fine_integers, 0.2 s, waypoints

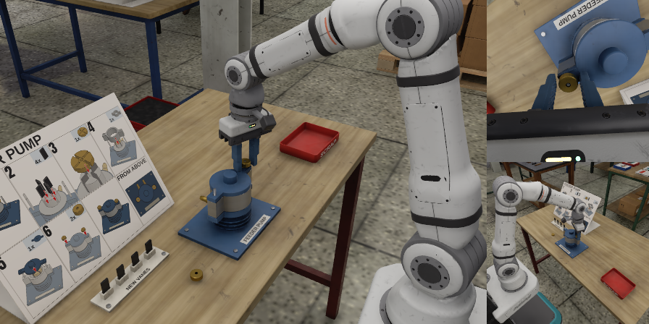R 501 -126 133, 0 0 -100, 48 88 0, 33. Camera 113 694 725, 36 -76 -55, -90 -44 0
50098,-12635,13318,7720,30442,15,3268

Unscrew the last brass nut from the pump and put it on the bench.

50172,-12711,13448,9499,29935,14,3265
